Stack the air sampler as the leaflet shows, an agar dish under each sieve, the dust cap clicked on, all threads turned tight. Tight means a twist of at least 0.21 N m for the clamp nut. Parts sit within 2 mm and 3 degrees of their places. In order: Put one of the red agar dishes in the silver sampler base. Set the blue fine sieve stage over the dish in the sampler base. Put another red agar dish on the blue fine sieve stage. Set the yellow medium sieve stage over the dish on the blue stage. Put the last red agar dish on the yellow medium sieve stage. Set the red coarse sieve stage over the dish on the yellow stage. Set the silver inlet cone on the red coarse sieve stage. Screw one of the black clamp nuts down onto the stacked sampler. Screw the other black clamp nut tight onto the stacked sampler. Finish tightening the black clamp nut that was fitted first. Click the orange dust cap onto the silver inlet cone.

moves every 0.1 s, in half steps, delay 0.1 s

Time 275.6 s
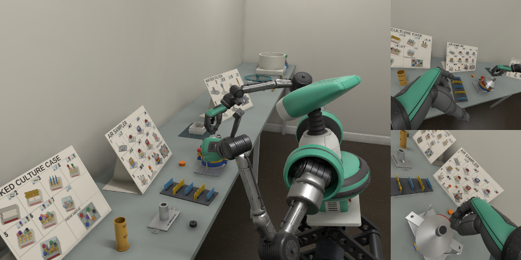C521 R521655655492599494402491483000t515542624i524551625m506551625r490540566l479539559e629604684 L519621527529557577594500465068t515509624i515397625m506456574r490460566l479461560e559670462

R501486498t501500498i500502500m500502499
R504480498500498500500t500497500i500504500m500504500r500500501l500500501
R507482497502492501500t500490501i501512501m500512500
R511488495504484501500t500485501i501515501m500516501
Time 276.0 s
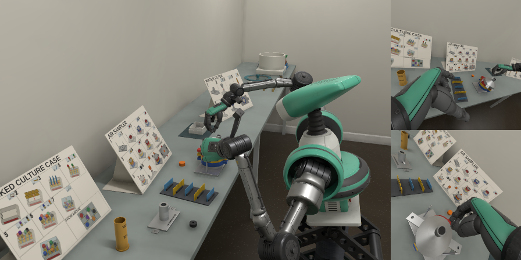C521 R521653654492599494402491481000t515540623i524553625m507553625r490540565l478539559e629604684 L519621527529557577594500465068t515509624i515397625m506456574r490460566l479461560e559670462

R515494491507476500500t500482500i500518500m500518500
R519498489507470500500t500483500i499517499m500517500
R523498487508468503500
R525500488508468503500i500506500
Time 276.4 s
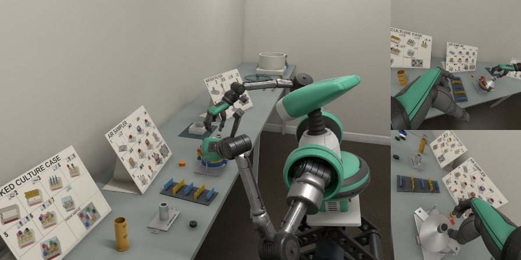C521 R524652653492600497407492463041t515519624i524575625m507575625r490540566l478539560e630606685 L519621527529557577594500465068t515509624i515397625m506456574r490460566l479461560e559670462

R522500488507470500500
R515500491506476499500t500499500
R511502495504486501500
R507502497502492501500
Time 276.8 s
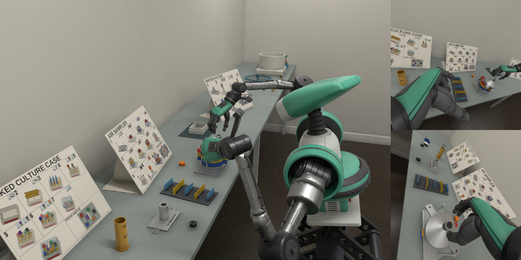C521 R528652651492600501416494446048t515516624i524579625m507579625r490540566l478539560e631609687 L519621527529557577594500465068t515509624i515397625m506456574r490460566l479461560e559670462

hold
hold
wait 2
R500512500502500501500
R499526502505500503500t500502500i500498500m500498500
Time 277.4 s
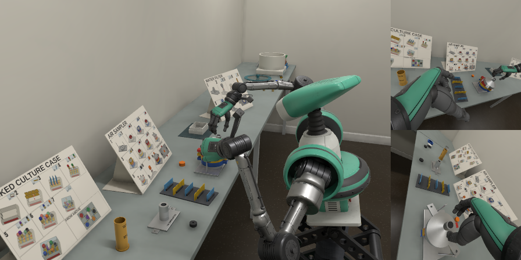C521 R529652650491600501418493444048t515516624i524579625m507579625r490540566l478539560e632610687 L519621527529557577594500465068t515509624i515397625m506456574r490460566l479461560e559670462

R498532503t500507500i499497500m499497500l501500499
R498532503t500502500i500498500m500498500l501500500
R499530502t500502500i500499500m500499500
R497522501t501514497i500492499m500492498r500500498l500500499
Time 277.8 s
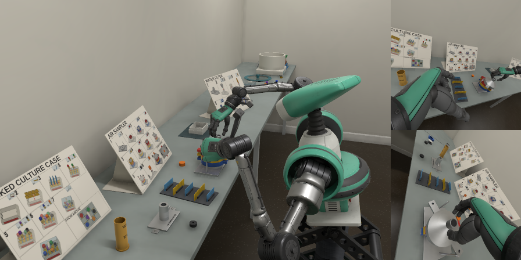C521 R528658651490599503418493443041t515520624i523576625m506576625r490540566l479539559e632611688 L519621527529557577594500465068t515509624i515397625m506456574r490460566l479461560e559670462

R499512502t500501500i500498500m500498500r500500501l500499500
Rt500507499i500496500m500496500r500500499l500500499
Rt499494501i500501500m500502501r500500501l500500501
Rt500499501i500498500m500499501
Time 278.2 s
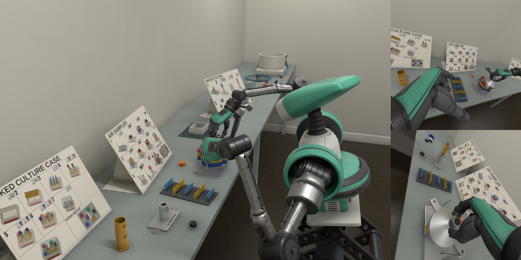C521 R528661651490599503418493443031t515526624i524571625m506572625r490540565l479539559e631612688 L519621527529557577594500465068t515509624i515397625m506456574r490460566l479461560e559670462

Rt500504501i500493501m500494501
Ri500492500m500491500
Rt501511498i499495499m500494498r500500499l500500499
Rt500501500i500497500m500498500r500501500
Rt500508498i500495499m500495499r500500499
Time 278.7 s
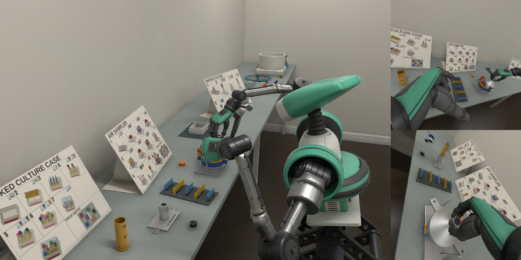C521 R528661651490599503418493443020t516529624i523564625m506565625r490540566l479539560e631612688 L519621527529557577594500465068t515509624i515397625m506456574r490460566l479461560e559670462

Rt502523491i499487496m499487495r500500498l501500498
Rt504538482i497481493m499481491r500500497l501500497
Rt505538480i497481492m499481490r500500497
Rt504538481i497480492m499480490r500500497l501500497
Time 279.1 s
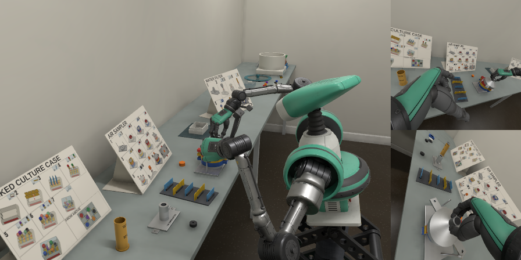C521 R528661651490599503418493443016t516532624i524562625m506564625r490540564l479539557e631612688 L519621527529557577594500465068t515509624i515397625m506456574r490460566l479461560e559670462

Rt504536482i497481492r500500497
Rt504533484i496483493m499481491r500500497l500500498
Rt503529487i496487495m499484493r500500497l500500498
Rt503525490i496489496m499486494l500501498
Rt503522492i497490497m499487495r500501498l500501498
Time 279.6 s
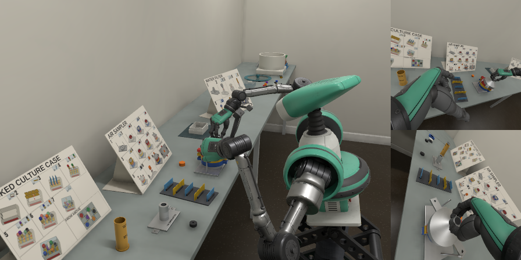C521 R528661651490599503418493443015t515532624i525561625m506564625r490540559l479539553e631612688 L519621527529557577594500465068t515509624i515397625m506456574r490460566l479461560e559670462

Rt503518494i498492497m500489496
R500496500i498491497m500488495r500501498l500501499
R498494499i498492497r499501499
R497488501499500497500t503519493i498491497l500501499
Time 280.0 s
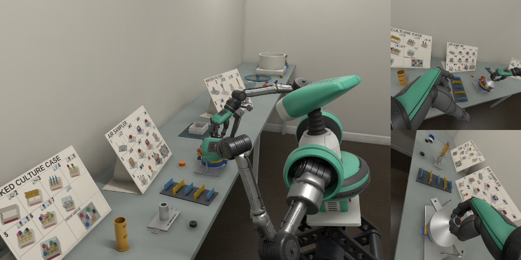C521 R528661651490599503418493443016t515532624i524561625m505564625r490541557l479540552e631612688 L519621527529557577594500465068t515509624i515397625m506456574r490460566l479461560e559670462

R497484501498500496500t503522492i498490497m500487495r500502499
R496480499497500493500
R494476501497502493500t503527489i497487495m500485493
R494474501497502493500t503526489
